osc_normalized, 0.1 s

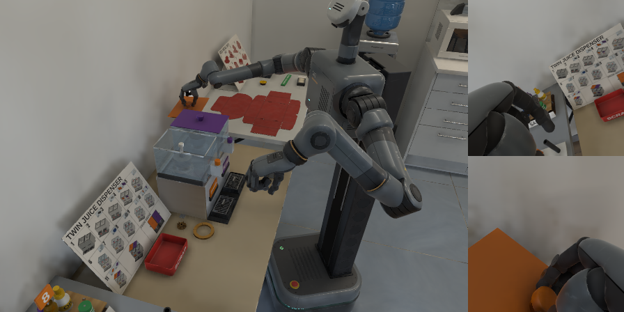R 593 -517 280, 7 -3 -100, 93 -37 8, 23, tips 17 26 123, 25 66 125, 6 65 124, -14 42 56. L 450 430 503, 9 -1 -100, -98 17 -9, 20, tips 17 -21 123, 26 -71 125, 6 -43 74, -13 -40 66. Base. Camera 644 1095 1115, -14 -79 -59, -99 17 1

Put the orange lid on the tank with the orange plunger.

[-0.015, 0.030, 0.146, 0.005, -0.002, 0.064, 0.83, 0.000, 0.000, 0.000, 0.000, 0.000, 0.000, 0.000, 0.000, 0.000, 0.000, 0.000, 0.000, 0.000, 0.000, 0.000, 0.000, 0.000, 0.000, 0.58, 0.000, 0.000, 0.000, 0.000, 0.000, 0.000, 0.000, 0.000, 0.000, 0.000, 0.000, 0.000, 0.000, 0.000, 0.000]
